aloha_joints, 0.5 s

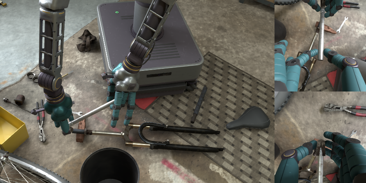R joints 47 109 -9 36 -9 24 135, 497 -519 123, -1 7 -100, -99 -16 0, 23, tips 0 -24 229, 37 25 233, 0 27 234, -37 24 233. L joints -19 116 -3 67 -18 -8 47, 465 -280 227, 7 -36 -93, -98 -17 0, 15, tips 0 25 231, 37 -130 230, 0 -18 234, -37 -124 232. Torso joints 21. Camera 1372 -420 1402, -62 18 -76, 20 98 7
[-0.332, 2.029, -0.050, 1.175, -0.306, -0.145, 0.820, 0.07, 0.000, 0.025, 0.231, 0.037, -0.130, 0.230, 0.000, -0.018, 0.234, -0.037, -0.124, 0.232, 0.815, 1.903, -0.161, 0.624, -0.149, 0.422, 2.363, 0.12, 0.000, -0.024, 0.229, 0.037, 0.025, 0.233, 0.000, 0.027, 0.234, -0.037, 0.024, 0.233, 0.021]

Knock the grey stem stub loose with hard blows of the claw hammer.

[-0.330, 2.027, -0.049, 1.179, -0.308, -0.148, 0.819, 0.00, 0.000, 0.007, 0.224, 0.037, -0.130, 0.231, 0.000, 0.008, 0.221, -0.037, -0.125, 0.232, 0.794, 1.870, -0.183, 0.693, -0.147, 0.378, 2.389, 0.03, 0.000, -0.012, 0.225, 0.037, 0.015, 0.231, 0.000, 0.015, 0.230, -0.037, 0.015, 0.231, 0.021]
